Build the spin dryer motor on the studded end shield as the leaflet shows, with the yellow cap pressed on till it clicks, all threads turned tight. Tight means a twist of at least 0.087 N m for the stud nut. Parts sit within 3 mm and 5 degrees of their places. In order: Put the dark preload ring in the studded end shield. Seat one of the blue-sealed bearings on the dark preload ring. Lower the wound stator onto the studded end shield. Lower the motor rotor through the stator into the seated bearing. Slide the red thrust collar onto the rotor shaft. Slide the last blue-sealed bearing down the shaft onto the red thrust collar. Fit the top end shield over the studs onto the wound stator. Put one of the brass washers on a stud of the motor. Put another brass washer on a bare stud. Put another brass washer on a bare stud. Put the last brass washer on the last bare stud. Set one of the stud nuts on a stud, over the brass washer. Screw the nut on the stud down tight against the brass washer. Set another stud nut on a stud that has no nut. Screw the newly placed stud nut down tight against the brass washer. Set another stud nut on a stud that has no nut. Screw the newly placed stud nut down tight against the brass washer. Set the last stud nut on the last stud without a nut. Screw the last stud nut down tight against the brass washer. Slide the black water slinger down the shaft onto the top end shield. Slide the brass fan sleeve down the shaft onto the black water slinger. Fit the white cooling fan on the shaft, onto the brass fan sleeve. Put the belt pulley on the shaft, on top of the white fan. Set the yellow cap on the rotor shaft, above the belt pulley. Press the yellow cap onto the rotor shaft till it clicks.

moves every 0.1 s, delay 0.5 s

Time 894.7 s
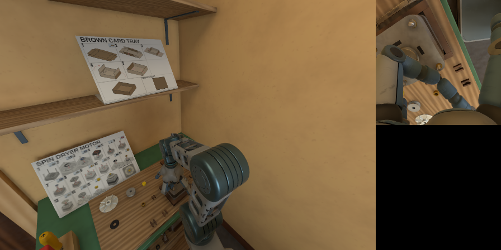C530 R480651358500600500448500415002t500490628i608500650m500511628r393500651e514556301

R500505500
R500506500
R500505500
hold
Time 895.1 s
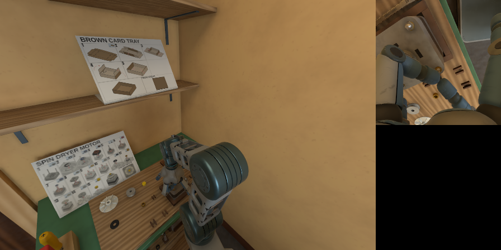C530 R481653358500600500448500415002t500490628i608500650m500511628r393500651e514556302

hold
hold
R500500500500499500500t500501499m500498498
Rt500501500m500500501
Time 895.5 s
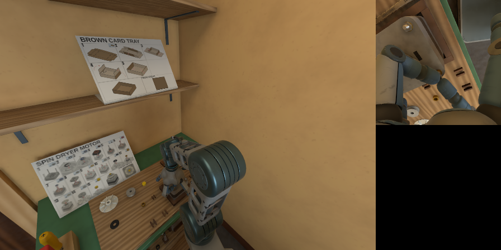C530 R481656358500600500448500415002t500490628i608500650m500511628r393500651e513556303

Rt500498500m500502500
Rt500495500m500505500
R500500500501501503500t500494500i502500499r498500499
R500500500503501505500t500496500i509500494r491500494e504502489
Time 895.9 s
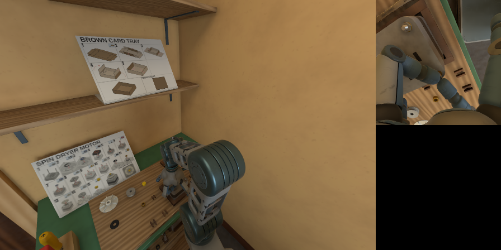C530 R481657358500600500448500414002t500490628i608500650m500511628r393500651e513556303

R500500500504500506500i512500491r488500491
R500500500504499506500i512500491r487500491e516502493
R500500501504500506500i509500493r491500493e524502499
R501500503504500507500r494500495e532501508
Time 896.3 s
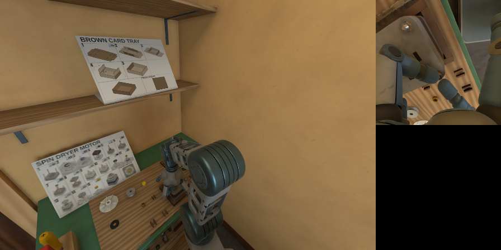C530 R481657357500600500449500414007t500487628i608500650m500513628r393500651e513556303

R500500502503500507500i503500497e540499515
R501501499504500508500e543498515
R501501498507500512500r499500499e544499508
R500500498509500516500e543498503
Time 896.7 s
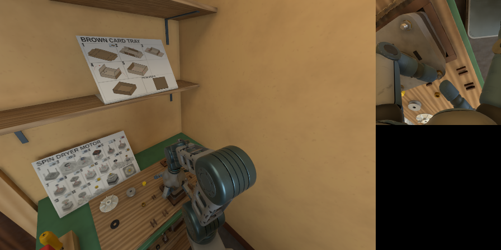C530 R480657358491599506449501414012t500484628i620500642m500515628r381500642e517557299

R500500499507500514500
R500500499503500508500
hold
hold
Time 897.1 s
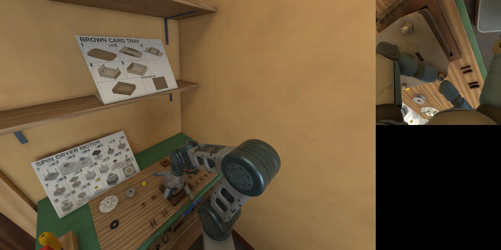C530 R480657358480597513448501414012t500484628i624500639m500516628r377500639e532557304

hold
hold
Rt500505500m500495500
R501500500e504500503
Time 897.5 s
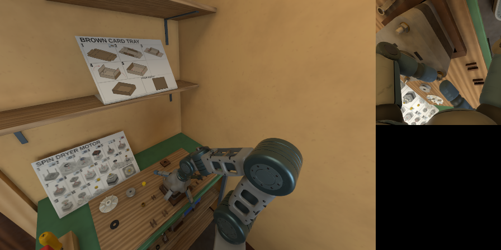C530 R479657358466592521448500415012t500484628i624500638m500516628r376500639e545556304

Rt500505499m500495499e505499504
R501500500501502500500t500506499m500494499
R500500501501516500500t500505500m500500499e504499502
R500500501500533500500t500500499m500499498
R500501501500547500500t500502496i498500502m500495495r502500501
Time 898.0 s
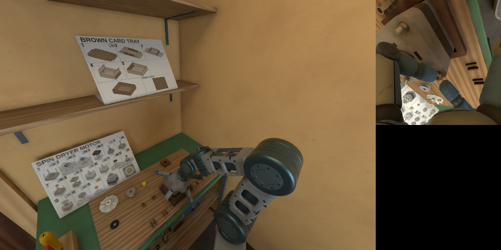C530 R479657358465592521448500414011t500485628i624500638m500515628r376500639e545556304

R499501501500555500500t500503495i495500505m500490492r505500504e473500512
R499500501500558500500t500504495i493500506m500490491r507500506e460501511
R500500501501560500500i493500506m500490492r507500505e450503508
R501500501501560499500i493500506r507500505e444499512
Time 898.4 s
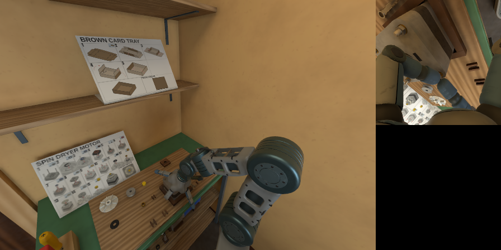C530 R480657358467591523445500417001t500490628i624500638m500511628r376500639e547556305

R501500501500560499500i493500505r507500505
R502501501500560500500i494500505r507500505
R501501501500560500500i495500503r507500505e465517515
R502501500500559500500t500505496i495500504r507500504
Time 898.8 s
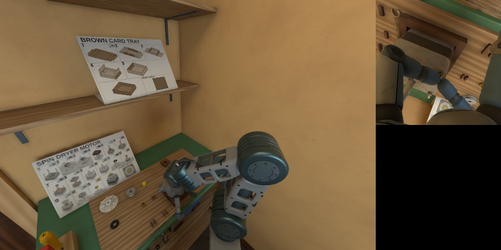C530 R480657359493592539401500484002t500490627i620500642m500511628r380500642e538556311

R502501500500554500500r507500504e484524519
R501501500499534499500i496500503r508500504
R502501500500512501500i499500500r507500504
R501501501i502500499m500491491r506500503
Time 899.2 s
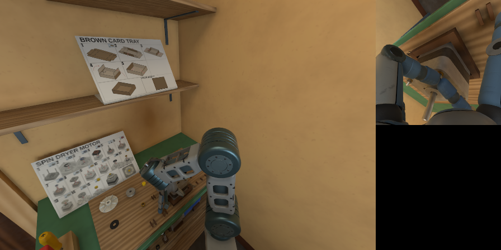C530 R481657358528591530427500568001t500490627i612500648m500510628r388500648e515557316

hold
Rt500504497m500493493
Rt500501499i499500500m500498498r499500500
R501501500500498500500t500499500i498500501m500501500r498500499
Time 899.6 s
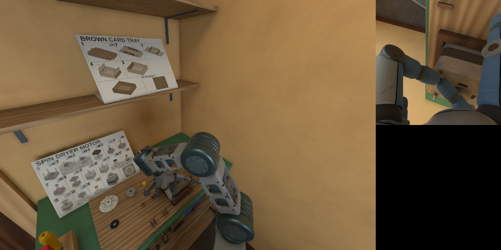C530 R482656357541591504491500600001t500490627i607500651m500510628r396500653e508565323

R501501501500488500500t500497500m500504500
R501500501499475500500t500495500i499500501m500505500
R501499501500459500500i498500501
R501499501500447500500i508500494r488500493
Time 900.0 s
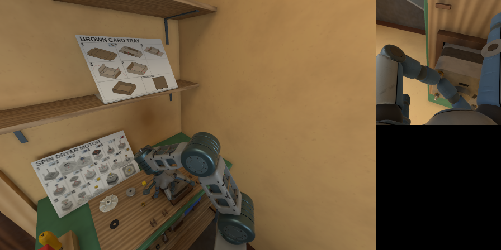C530 R482656358540591503493500600001t500490627i609500651m500511628r402500655e508565323

R500498501500442500500t500499501i510500493r482500489
R500498502500441500500i513500491r483500489
R499499502501441500500i511500491r486500490
R498500501500441500500i508500493r491500493
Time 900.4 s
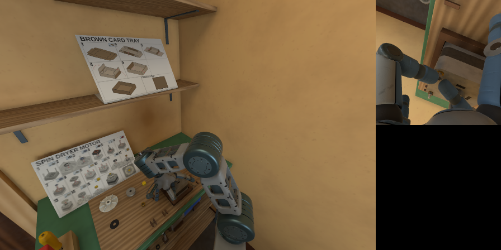C530 R482656358539591510474500597007t500487627i607500652m500513628r400500655e509563321

R498500500500442500500r494500495
R499500499500442500500i503500497
R499500497499441500500
R499500497499441501500r499500499
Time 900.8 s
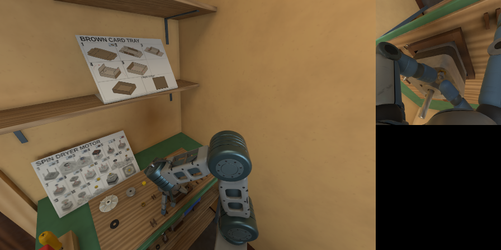C530 R482656360514591538406500535012t500485628i617500644m500516628r384500645e523558314

R501500499499441501500
R502500500499445501500
R501500501499466501500
R501500501499488501500
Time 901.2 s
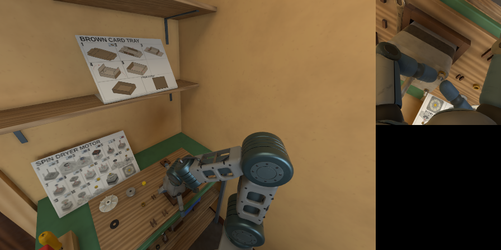C530 R480656359480592535414501449012t500485628i623500639m500516628r377500639e542556309

hold
hold
R500500501500501500500t500505500m500495500
hold
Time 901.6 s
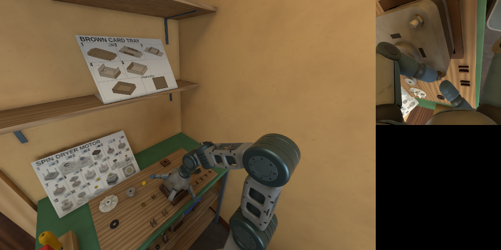C530 R479657358461592509479501402012t500485628i624500638m500516628r376500638e546556309

Rt500505500m500495500
R500500500500502500500t500505500m500495500
R500500500500512500500t500505500m500497500
R499501500500525500500t500502497i499500501m500496496r501500500
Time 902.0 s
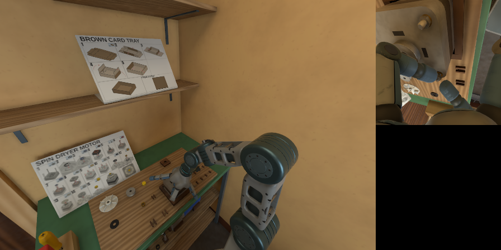C530 R480656358460591507483500401012t500485628i624500638m500516628r376500638e546556310

R499502500500541500500t500503494i496500504m500492491r504500503
R499502500500553499500t500505493i493500506m500490489r507500506
R500501501500558500500i493500506m500491491r507500505e486499503
R500500501500560500500i493500506r507500505
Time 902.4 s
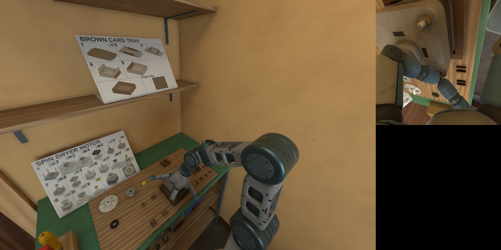C530 R480656358460591509479500402002t500490629i624500638m500511629r376500638e546556310

R501500500501561500500i493500505r507500505
R500501501500560500500i493500505r507500505
R500500501500559500500i494500504r507500505
R500500501500559500500i493500505r507500505
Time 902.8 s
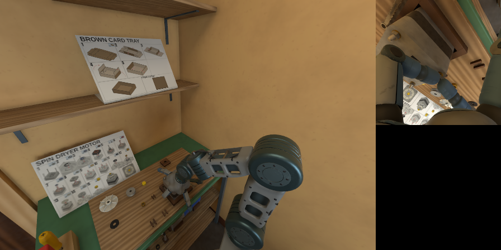C530 R480657358474592530424500434002t500490627i620500642m500511627r381500642e547556306

R500501501500559499500i493500504r507500504
R501501501500559499500i495500503r507500504
R501501500500560500500i499500500r508500504
R501501500500556500500i498500501r507500504e480518519
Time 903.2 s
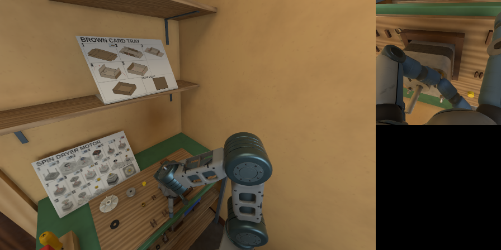C530 R481657359507592540402499519002t500490627i611500648m500511628r389500648e532557311

R501500501500534500500i497500502
R501500501500512500500
hold
Ri500500499
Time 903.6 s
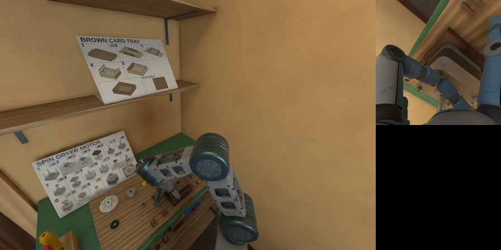C530 R482657358536591519453500588002t500490627i604500653m500511628r397500653e513562317

Rt500503497i501500499m500493493
Rt500501499i501500500m500497498
R501500501500497500500t500499500m500501500
R501500501500487500500t500497500m500504500
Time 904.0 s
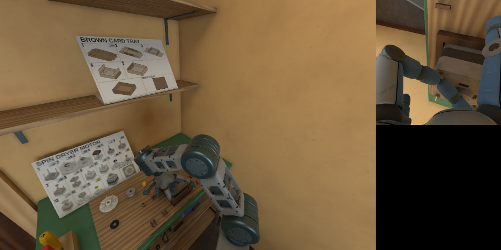C530 R482657358541591503494500600002t500490627i602500654m500511628r402500656e508567323

R501500501499475500500t500496500m500505500
R501499501499460500500
R501499501500447500500t500497500i509500494r488500493
R500498502501442500500r482500489
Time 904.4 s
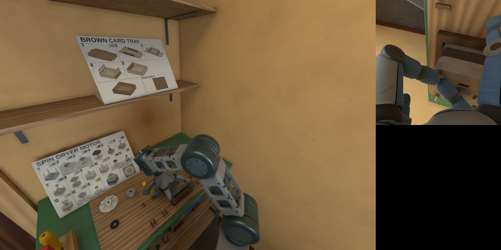C530 R482657358541591503493500600002t500490627i603500654m500511628r403500656e508567323

R500498502500441500500i515500489r482500488
R499499501500441500500i510500493r486500490
R498500501500441500500r490500492
R498500499500441500500i505500495
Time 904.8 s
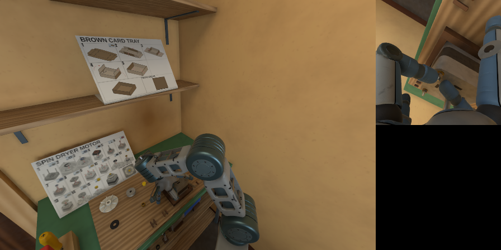C530 R483657359535591520449501586010t500486627i603500654m500515628r403500656e511563319

R498500499499441501500i505500495r495500496
R499500498499442501500i505500495
R500500498499442501500i504500496
R500501498499441500500r499500499
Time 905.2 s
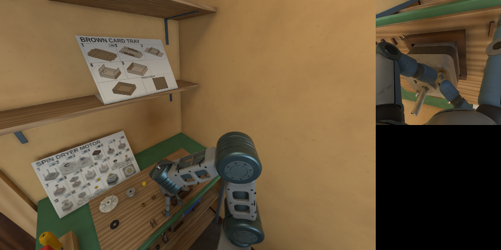C530 R481657360506591540401501514012t500485627i617500645m500516628r383500644e528557312

R501500499500445501500r499500499
R501499501500466502500
R501499502499488501500
hold
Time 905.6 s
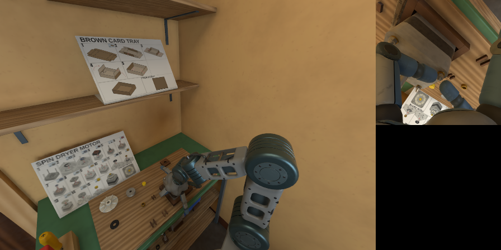C530 R479657359473592530427501432012t500485627i622500640m500516628r377500639e545556307

hold
hold
hold
Rt500505501m500495500
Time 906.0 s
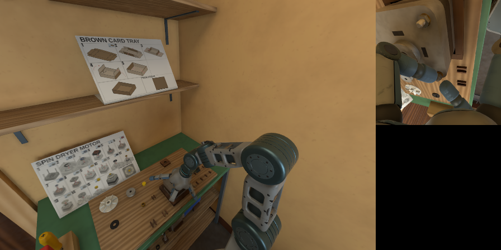C530 R479657358460591508482501402012t500485627i624500638m500516628r376500638e546556310

R501501499
Rt500505500m500495500
R500500500500502500500t500505500m500495500
R500500500500512500500t500500499m500495500
R500500500500525500500t500501498m500498497r500500501
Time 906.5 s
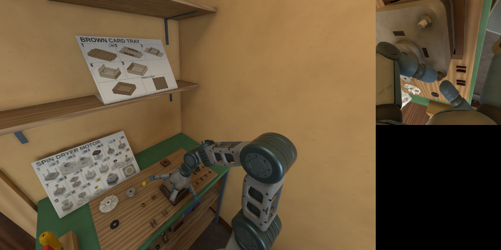C530 R479657358460591507482500402012t500485627i624500638m500516628r376500638e546556311

R499501500500540499500t500503495i497500502m500494493r503500503
R500501501500553499500t500506494i494500505m500492490r507500506
R500500501501558500500i493500506m500491491
R500500501501559500500i493500505r507500505e474502508
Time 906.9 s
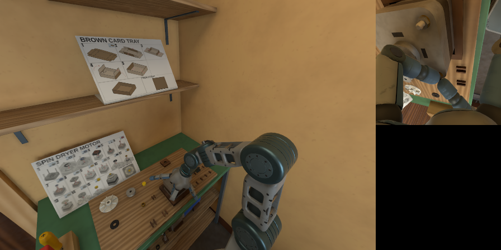C530 R480657358460591508479500402002t500490629i624500638m500511629r376500638e546556310

R500500501500559500500i493500505r507500505
R501500500500560500500t500505496i493500505r507500505
R500500501500559500500i493500505r507500505
R501500501500559500500i493500505r507500505
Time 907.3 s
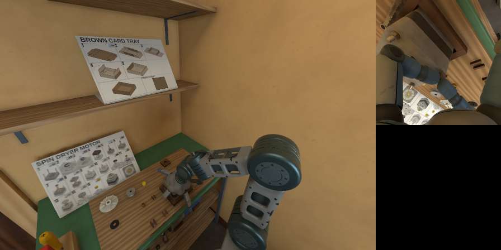C530 R480657358474592530424500435002t500489627i620500641m500511628r380500641e547556307

R501501501500559500500i493500504r507500504
R501501500500559499500i493500504r507500504
R501501500500559500500i493500504r508500504e469516519
R501501500500555500500i493500504m500490491r507500504
